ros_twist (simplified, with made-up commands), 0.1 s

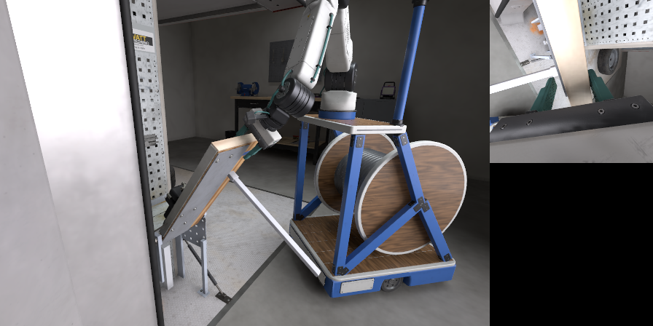R 769 339 779, 52 -52 -68, 48 -48 73, 56. Camera 891 1052 941, -17 -94 -28, -98 18 1

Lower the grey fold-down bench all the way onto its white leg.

twist: {linear: {x: -0.126, y: 0.124, z: -0.140}, angular: {x: -0.07, y: -0.07, z: -0.01}}
gripper: {position: 0.056}
